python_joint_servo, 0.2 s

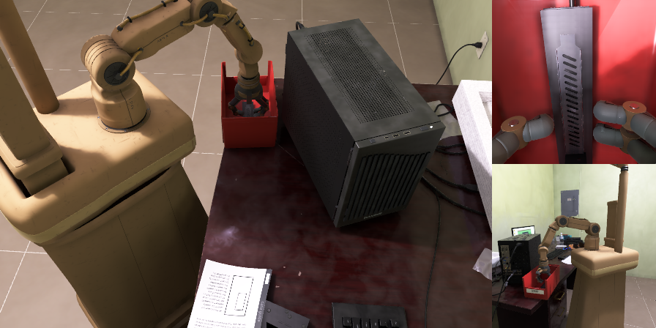R joints 7 69 83 -8 32 25, 407 -40 31, 0 0 -100, 77 -64 0, 27, tips 0 -21 108, 10 20 109, -10 20 109. Torso joints 499. Camera -209 -744 958, 41 48 -78, 75 -66 -1
arm.servo_j([0.118, 1.210, 1.454, -0.137, 0.551, 0.430])
arm.gripper.move(0.027)
arm.move_thumb(0.000, -0.021, 0.108)
arm.move_index(0.010, 0.020, 0.109)
arm.move_middle(-0.010, 0.020, 0.109)
torso.move(0.499)

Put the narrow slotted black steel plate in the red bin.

arm.servo_j([0.116, 1.075, 1.534, -0.156, 0.618, 0.415])
arm.move_thumb(0.000, -0.022, 0.108)
